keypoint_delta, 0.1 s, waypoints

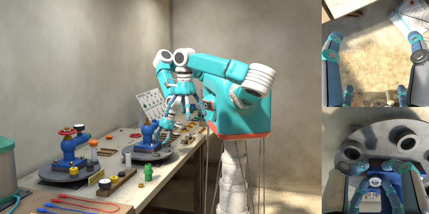R -8 511 1754, -33 94 8, -82 -24 -52, 33, tips 0 -23 123, 23 0 123, 0 23 123, -23 0 124. L 88 277 1305, 0 100 0, -7 0 100, 126, tips 0 73 123, 73 0 123, 0 -73 123, -73 0 123. Base. Camera 605, 0 19 98, 100 2 0

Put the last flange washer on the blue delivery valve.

R500500500496498498503501503t500497500i503500500m500501499r500500499 L500500500 B500500500
